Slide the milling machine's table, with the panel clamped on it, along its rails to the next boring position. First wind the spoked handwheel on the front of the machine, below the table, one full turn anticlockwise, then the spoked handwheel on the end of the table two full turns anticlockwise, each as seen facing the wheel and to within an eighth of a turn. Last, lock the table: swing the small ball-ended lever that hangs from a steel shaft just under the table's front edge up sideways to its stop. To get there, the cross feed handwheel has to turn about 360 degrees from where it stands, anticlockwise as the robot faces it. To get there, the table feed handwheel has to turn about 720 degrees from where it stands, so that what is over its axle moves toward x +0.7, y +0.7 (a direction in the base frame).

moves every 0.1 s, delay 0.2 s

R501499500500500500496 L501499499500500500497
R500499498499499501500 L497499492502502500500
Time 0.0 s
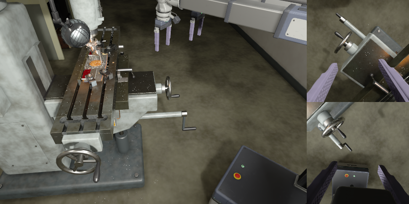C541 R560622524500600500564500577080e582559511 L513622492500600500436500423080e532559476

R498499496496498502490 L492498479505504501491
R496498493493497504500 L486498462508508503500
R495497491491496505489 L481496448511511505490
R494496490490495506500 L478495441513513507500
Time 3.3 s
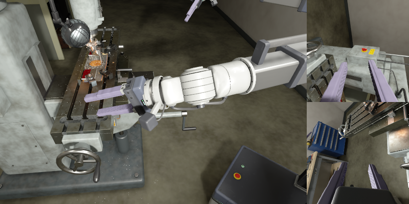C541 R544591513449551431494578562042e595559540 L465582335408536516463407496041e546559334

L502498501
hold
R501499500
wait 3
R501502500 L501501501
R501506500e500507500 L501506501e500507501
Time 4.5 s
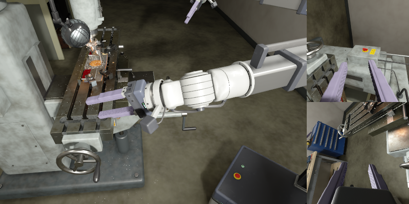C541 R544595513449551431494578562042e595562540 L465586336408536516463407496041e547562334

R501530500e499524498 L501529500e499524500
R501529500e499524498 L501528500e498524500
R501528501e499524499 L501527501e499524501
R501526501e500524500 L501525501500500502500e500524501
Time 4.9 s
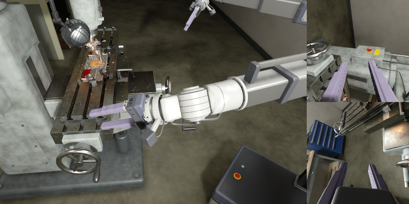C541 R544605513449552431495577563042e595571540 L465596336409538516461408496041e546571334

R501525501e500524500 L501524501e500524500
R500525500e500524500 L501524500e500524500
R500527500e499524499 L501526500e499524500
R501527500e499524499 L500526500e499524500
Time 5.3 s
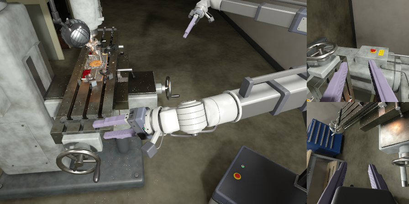C541 R544615513450553431495577563042e595581540 L466606336409538516461408497041e546581335

R501527501e500524500 L500526500e499524500
R501526501e500524500 L501525500e500524500
R501526500e500524500 L501525500e500524500
R501525500e500524500 L501525500e500524500
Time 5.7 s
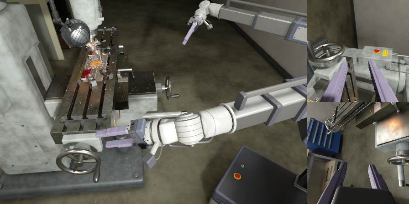C541 R544626513450553432495577563042e595591539 L465616336409538516461408497041e546591334

R501526500e500524500 L501525500e500524500
R500526501e499524500 L501525501e500524500
R501526501e500524500 L501525501e500524500
R501526500e500524500 L500526501e499524500
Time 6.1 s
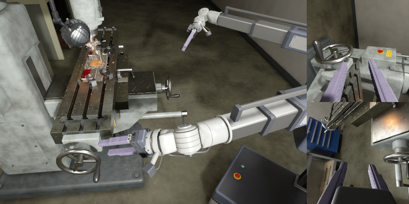C541 R544635513450553432495577563042e595601540 L466626336409538515461408497041e546601334

R501525500e500524500 L500525500e500524500
R500525500e500524500 L501525500e500524500
R500524500e500524500 L501523500e501524500
R501521500e501524501 L501520500e501524500
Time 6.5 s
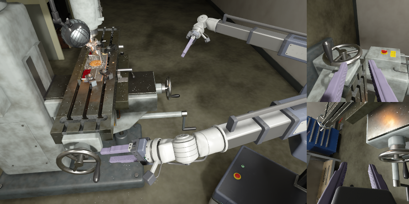C541 R544645513449552431495577563042e595611540 L465636336409538516461408497041e546611335

R501515501e501519501 L501514500e501519500
R501509501e501511501 L501509500e501511500
hold
R501500500
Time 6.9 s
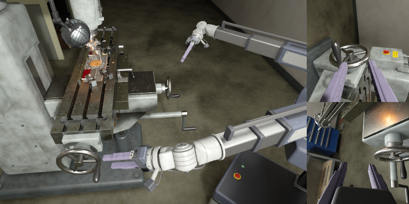C541 R544653513449551431494578562042e595621540 L465644336408536516463407496041e547621334

hold
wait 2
R500502500 L501501501
R500506500e500507500 L501505501e500507500
R501511500e500512500 L500511500e500512500
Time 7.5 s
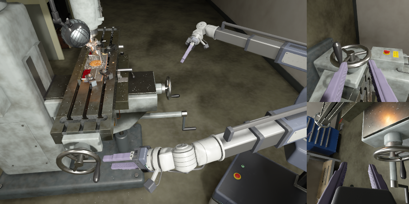C541 R544654513449551431494578562042e595621540 L465644336408536516463407496041e547621334

R501516500e500517500 L500516500e500517500
R501521500e500521500 L501521500e500521500
R500526501e499524499 L501525501e500524500
R500530501e499525499 L501529500e498525500
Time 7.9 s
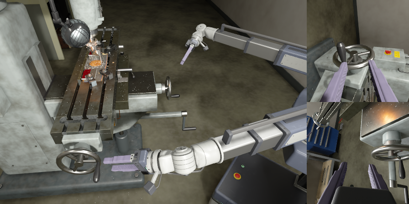C541 R544658513449551431494578562042e595626540 L465649336408536516463407496041e546626334

R501529500e499524499 L500528500e498524500
R501528500e500524499 L500527500e499524500
R501526500e500524500 L501525500e500524500
R500527501e499524500 L501526501e500524500
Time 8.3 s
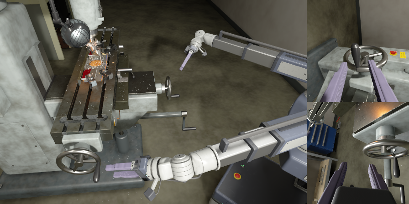C541 R544669513450552431495577563042e595636540 L465659336409538516461408497041e546636334

R501526501e500524500 L501525500e500524500
R501526500e500524500 L500525500e499524500
R501525500e500524500 L501525500e500524500
R500526500e500524500 L501525500e500524500
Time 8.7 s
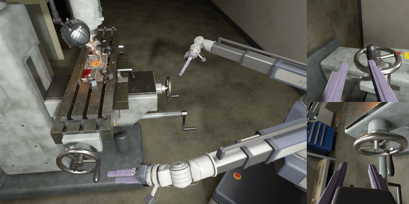C541 R544679513450553432495577563042e595646540 L466670336409538516461408497041e546646334

R500526501e500524500 L501525501e500524500
R501526501e500524500 L500525500e500524500
R501526500e500524500 L500526500e499524500
R501525500e500524499 L500525500e500524500
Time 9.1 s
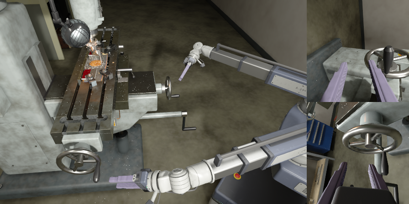C541 R544689513450553432495577563042e595656540 L466679336409538516461408497041e546656334

R500526500e500524499 L501525500e500524500
R500526500e500524500 L501525501e500524500
R500526500e500524500 L501525500e500524500
R501527500e500524500 L500526500e499524500
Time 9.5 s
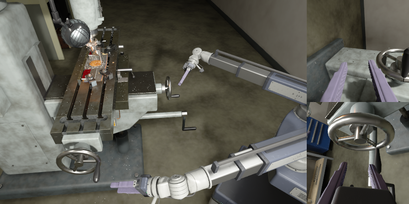C541 R544699513449552431495577563042e595666540 L465689336409538516461408497041e546666334

R501526501e500524500 L500525500e500524500
R501524501e500524500 L501523501e500524500
R500521500e501524501 L501520501e502524500
R500516500e501520501 L501515500e501520500
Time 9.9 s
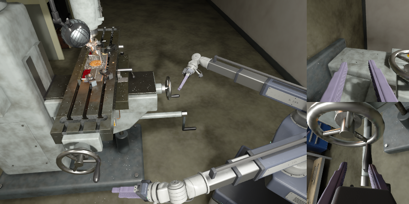C541 R544710513450553432495577563042e595678540 L465701336409538516461408497041e546678334

R501510500e501512501 L500509500e500512500
L501503500
hold
hold
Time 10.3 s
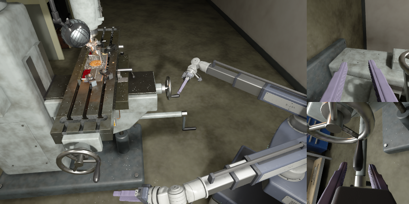C541 R544716513449551431494578562042e595684540 L465707336408536516463407496041e547684334

hold
R497503495503500500500 L500499500
R493507490506500501500
R488512484510500501500
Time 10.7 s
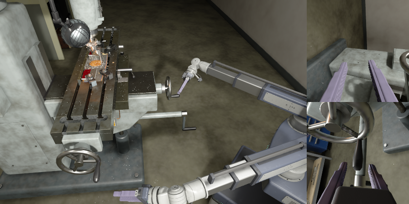C541 R544716513449552431494577563042e595684539 L466707336408536516463407496041e547684334

R486516482513500501500
R486519482516500502500
R487518486517500502500
R490515491514500502500
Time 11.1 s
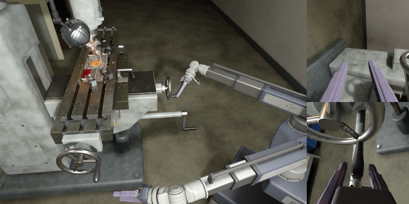C541 R539721507448560439493568573042e592684531 L465707336408536516463407496041e547684334

R493511495511500501495
R497506499506500500500
R499502500503500500500
hold
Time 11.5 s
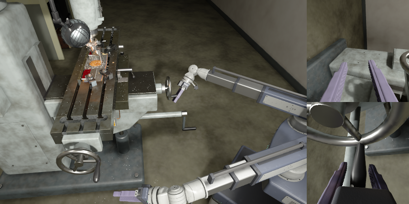C541 R536727503447569451492553584042e590684520 L465707336408536516463407496041e546684334

R501499500500500500495
hold
R500499500500500500495
hold
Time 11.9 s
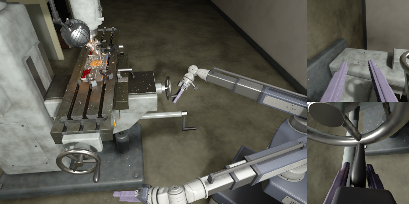C541 R535728503447570452492552585032e589684519 L466707336408536516463407496041e547684334

R500499500500500500495
hold
R501499500500500500495
hold
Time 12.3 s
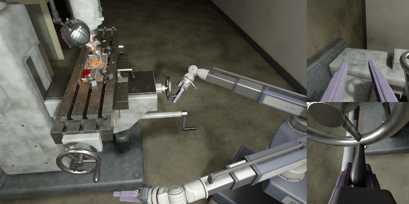C541 R535728503447570452492552585023e589684519 L465707336408536516463407496041e547684334

R501498502499500500500
R500497509497500500500
R499493519494501500500
R498485529487501499500
R497475533479500499500
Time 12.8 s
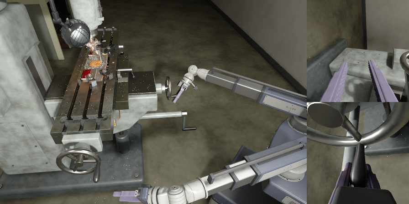C541 R535727504448570451492553584023e589684520 L465707336408536516463407496041e547684334

R497466533474500498500
R497460531471500498500
R498456526470501498500
R498453521471501498500
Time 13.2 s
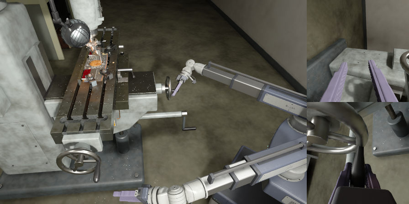C541 R534720515449557436493572569024e586684539 L465707336408536516463407496041e547684334

R499451512470501498500
R500449502470500498500
R502452488473500498500
R503457474477500498500
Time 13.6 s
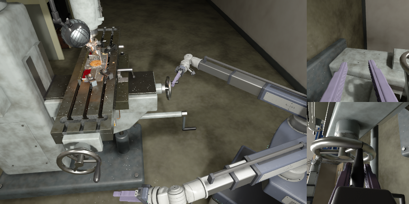C541 R534703522450530419497593536024e583684556 L465707336408536516463407496041e547684334

R504466462482500499500
R505473456486500499500
R505483452491499500500 L501499500
R505493451
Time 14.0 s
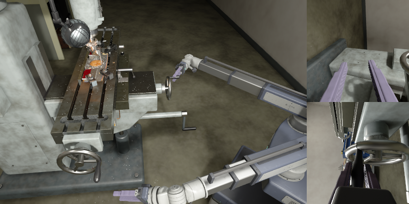C541 R534687515450506414500600507024e584684552 L465707336408536516463407496041e546684335

R505504452503499501500
R505513454508500501500
R504524459514500501500
R504532465518500502500 L500499500
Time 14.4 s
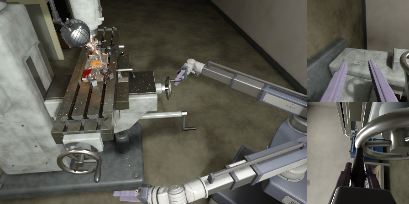C541 R536684498451501413500600501024e587684536 L466707336408536516463407496041e547684335

R503541473524499502500
R502546482527499502500
R501549493530499503500
R500550503532500503500
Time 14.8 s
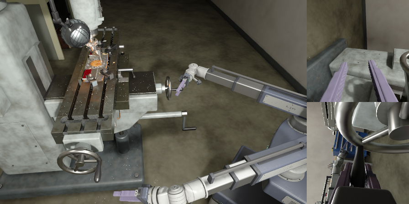C541 R537696485450520416498597524024e589684523 L465707336408536516463407496041e546684335

R499548515532500503500
R498544524532500502500
R497537534529500502500
R497529539525500502500
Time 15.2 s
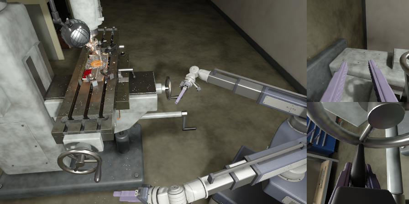C541 R537715486449550430494579561023e590684515 L466707336408536516463407496041e546684334

R497517538516500501500
R497507532507500501518
R498501521 L501498500
hold
